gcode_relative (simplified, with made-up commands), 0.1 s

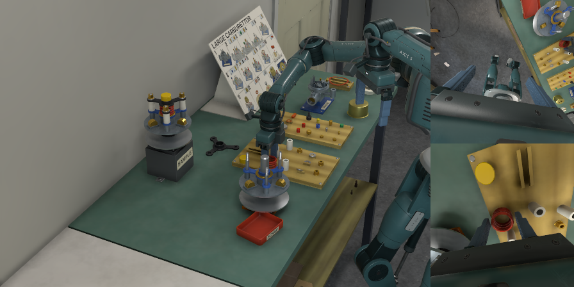R 462 -280 42, 0 0 -100, -73 -69 0, 54. L 340 93 393, 0 0 -100, 0 -100 0, 110. Base. Camera 1136 1393 1198, -24 -82 -52, -96 29 -2

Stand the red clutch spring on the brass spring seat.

T1 G91 G1 X0.0 Y0.0 Z0.0 A0.0 B0.0 C0.0 S36.4
